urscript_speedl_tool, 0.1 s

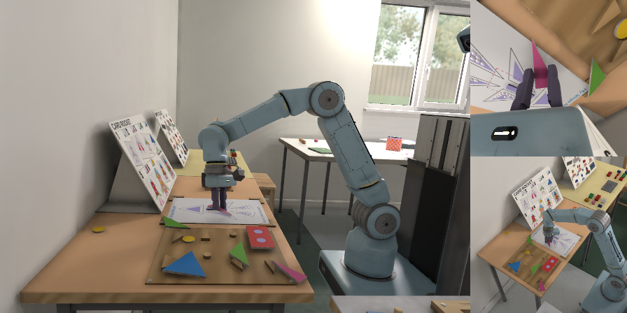R -34 302 815, 8 96 -25, -56 -17 -81, 24. Base. Camera 349, 1 19 98, 100 -6 0

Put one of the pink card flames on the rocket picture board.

speedl(in_tool([0.023, -0.045, -0.026, 0.03, -0.45, -1.84]), a=5)
rq_move(191)
set_base([0.000, 0.000, 0.00])
